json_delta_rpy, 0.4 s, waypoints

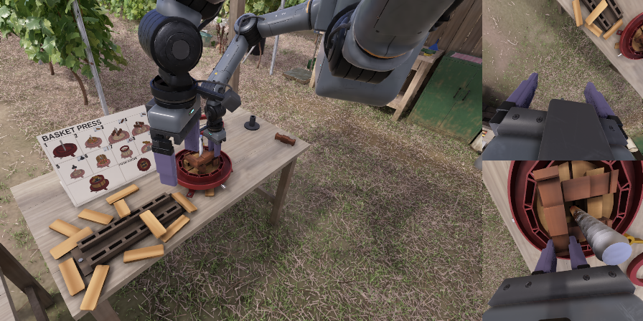R 423 -97 918, 0 0 -100, 87 -50 0, 27. L 324 425 1305, 0 0 -100, 0 -100 0, 94. Base. Camera 156 756 1610, 13 -76 -63, -97 -23 8

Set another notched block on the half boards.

{"right": {"position": {"x": -0.1, "y": 0.2, "z": -9.6}, "rotation": {"roll": 0.1, "pitch": -0.1, "yaw": 0.1}, "grip": 0.00}, "left": {"position": {"x": 0.4, "y": 0.0, "z": 0.2}}, "base": {"forward": -0.2, "left": -0.1, "turn_left": 0.0}}
